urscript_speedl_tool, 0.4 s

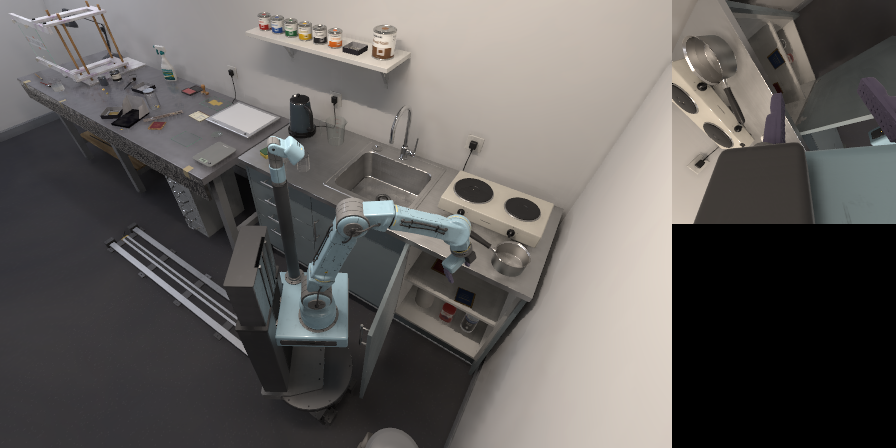R 445 953 716, 41 91 0, -74 33 -58, 72. Base. Camera 1558, 0 72 69, 100 1 0

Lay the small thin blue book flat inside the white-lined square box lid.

speedl(in_tool([-0.004, 0.001, 0.018, -0.01, 0.02, -0.01]), a=5)
rq_move(1)
set_base([0.001, 0.000, 0.000])
